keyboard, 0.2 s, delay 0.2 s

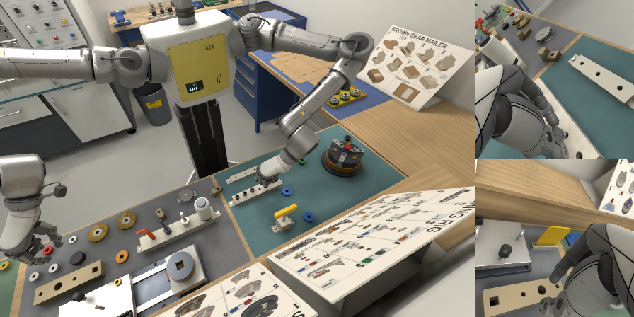R -531 563 195, 1 100 0, -28 0 -96, 10, tips 16 33 135, 17 71 136, 7 47 81, -11 43 71. L 73 692 479, 1 100 0, 97 -1 23, 0, tips 18 -42 123, 19 -62 124, 7 -47 73, -10 -44 65. Camera 732, -5 75 66, 100 6 0

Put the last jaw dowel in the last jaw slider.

L> d14 r21 w4 e3 ring 0 -1 1
